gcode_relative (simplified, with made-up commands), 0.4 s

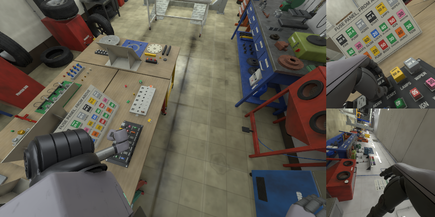R 508 -376 1269, 72 -62 -30, 67 53 52, 96, tips 15 -12 123, 26 105 124, 5 106 125, -16 106 122, -40 102 103. L 70 457 909, 2 5 -100, 58 -81 -3, 22, tips 15 -28 124, 22 -65 125, 5 -66 125, -12 -42 56, -28 -39 51. Base. Camera 201 51 1763, 31 38 -87, 78 -63 0

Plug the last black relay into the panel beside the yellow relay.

T2 G91 G1 X-0.9 Y-0.7 Z-7.0 A0.0 B0.0 C-0.3 S7.2
